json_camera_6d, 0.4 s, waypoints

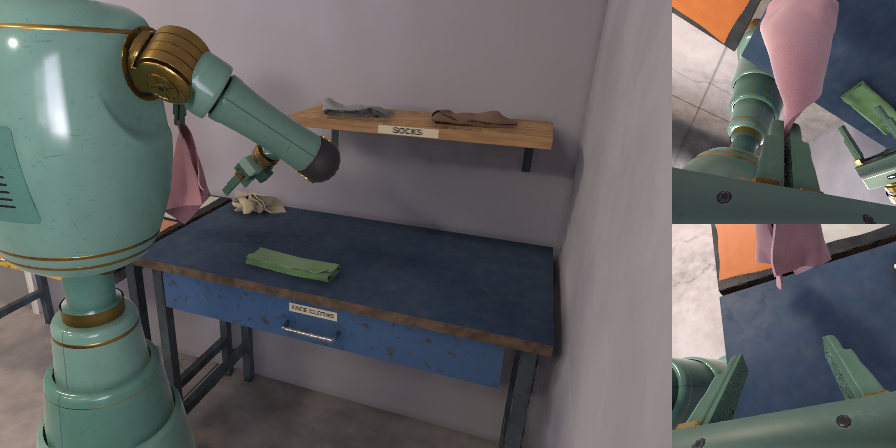R -270 -104 1389, -64 53 55, 44 -32 84, 72. L -437 -288 1424, -1 100 -1, 100 2 2, 3. Base. Camera 1390, 2 -93 -36
{"right": {"position": [-0.270, -0.104, 1.389], "rotation": [-0.622, -0.783, 0.029, 0.444, -0.322, 0.836], "gripper": 0.072}, "left": {"position": [-0.437, -0.288, 1.424], "rotation": [-0.024, 0.011, 1.000, 1.000, 0.015, 0.024], "gripper": 0.003}, "base": [0.000, 0.000, 0.000]}

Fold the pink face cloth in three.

{"right": {"position": [-0.270, -0.104, 1.389], "rotation": [-0.622, -0.783, 0.029, 0.444, -0.322, 0.836], "gripper": 0.072}, "left": {"position": [-0.437, -0.285, 1.426], "rotation": [-0.253, 0.019, 0.967, 0.964, -0.081, 0.253], "gripper": 0.005}, "base": [0.000, 0.000, 0.000]}
